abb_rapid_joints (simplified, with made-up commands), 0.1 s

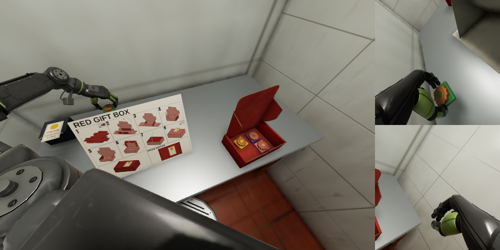R joints 26 52 16 131 39 -98 30, 446 -402 1150, 41 -11 -91, 87 -24 42, 3, tips 15 38 125, 24 56 126, 6 55 126, -10 40 66, -21 39 59. L joints 84 93 -96 77 121 -55 -74, 393 594 937, 7 19 -98, -74 67 7, 53, tips 15 -13 125, 24 -81 126, 7 -80 125, -10 -42 56, -22 -42 51. Torso joints 446. Base. Head 21 53. Camera 89 27 1407, 57 21 -80, 35 -94 0
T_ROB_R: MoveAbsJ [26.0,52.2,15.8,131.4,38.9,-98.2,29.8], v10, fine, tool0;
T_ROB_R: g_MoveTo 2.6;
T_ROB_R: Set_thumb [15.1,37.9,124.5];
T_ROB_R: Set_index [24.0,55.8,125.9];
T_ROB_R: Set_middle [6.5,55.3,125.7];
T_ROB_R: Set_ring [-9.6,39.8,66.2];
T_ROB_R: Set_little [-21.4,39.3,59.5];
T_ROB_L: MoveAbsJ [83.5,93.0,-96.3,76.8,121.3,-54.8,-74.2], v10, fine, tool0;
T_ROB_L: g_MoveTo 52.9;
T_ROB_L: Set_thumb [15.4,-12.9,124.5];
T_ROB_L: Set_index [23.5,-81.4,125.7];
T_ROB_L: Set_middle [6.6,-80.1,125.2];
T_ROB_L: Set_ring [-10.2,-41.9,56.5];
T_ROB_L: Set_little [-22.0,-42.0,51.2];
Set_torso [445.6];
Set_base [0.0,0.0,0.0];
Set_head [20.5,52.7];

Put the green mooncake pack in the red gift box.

T_ROB_R: MoveAbsJ [25.9,52.2,15.9,131.4,38.9,-98.2,29.7], v10, fine, tool0;
T_ROB_R: Set_thumb [14.7,37.5,124.4];
T_ROB_R: Set_index [24.1,55.3,125.0];
T_ROB_R: Set_middle [6.5,55.4,125.8];
T_ROB_R: Set_ring [-9.6,39.8,66.3];
T_ROB_R: Set_little [-21.2,39.3,58.8];
T_ROB_L: MoveAbsJ [87.4,86.6,-89.9,73.7,112.3,-67.4,-70.4], v400, fine, tool0;
T_ROB_L: g_MoveTo 38.2;
T_ROB_L: Set_thumb [16.9,-33.0,121.5];
T_ROB_L: Set_index [22.6,-70.2,124.8];
T_ROB_L: Set_middle [6.3,-70.0,123.2];
T_ROB_L: Set_ring [-10.6,-41.7,56.8];
T_ROB_L: Set_little [-21.5,-41.9,51.2];
Set_base [0.1,-0.1,0.0];
